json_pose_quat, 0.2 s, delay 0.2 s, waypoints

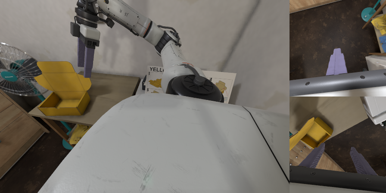R 447 -407 1153, 30 24 -92, -79 61 -9, 82. L 443 209 1196, 37 0 -93, 0 -100 0, 0. Base. Head -75 42. Camera 92 -80 1372, 20 -71 -68, -96 -27 0
{"right": {"position": [0.447, -0.407, 1.153], "rotation": [0.191, -0.439, 0.877, 0.043], "gripper": 0.082}, "left": {"position": [0.443, 0.209, 1.196], "rotation": [0.001, 0.982, -0.001, 0.190], "gripper": 0.000}, "base": [0.000, 0.000, 0.000], "head": [-1.301, 0.741]}

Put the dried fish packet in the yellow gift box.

{"right": {"position": [0.387, -0.568, 1.145], "rotation": [0.182, -0.258, 0.949, -0.007]}, "left": {"position": [0.442, 0.210, 1.195], "rotation": [0.003, 0.982, 0.000, 0.191]}, "head": [-1.295, 0.741]}
